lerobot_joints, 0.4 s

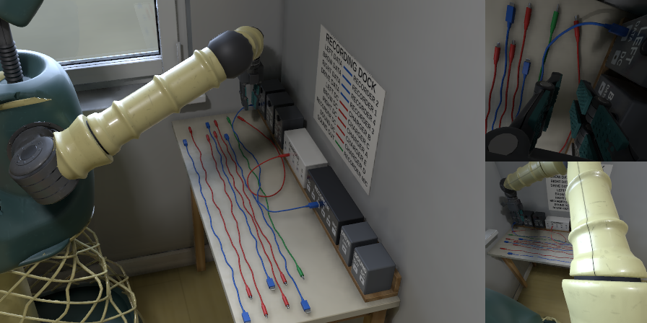R joints 115 1 58 78 -57 -68 -19, 777 197 887, -1 0 -100, 99 -12 -1, 23. Torso joints 534. Base. Camera 76 -1419 1904, 31 75 -59, 92 -38 0
{"j1.pos": 114.5, "j2.pos": 0.6, "j3.pos": 58.4, "j4.pos": 78.1, "j5.pos": -56.6, "j6.pos": -67.9, "j7.pos": -19.4, "grip.pos": 21, "t1.pos": 534.3, "forward.pos": 0.0, "left.pos": 0.0, "turn_left.pos": 0.0}

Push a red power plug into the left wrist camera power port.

{"j1.pos": 111.0, "j2.pos": -3.3, "j3.pos": 61.2, "j4.pos": 71.5, "j5.pos": -58.7, "j6.pos": -70.7, "j7.pos": -36.0, "grip.pos": 21, "t1.pos": 534.2, "forward.pos": 0.0, "left.pos": 0.0, "turn_left.pos": 0.0}
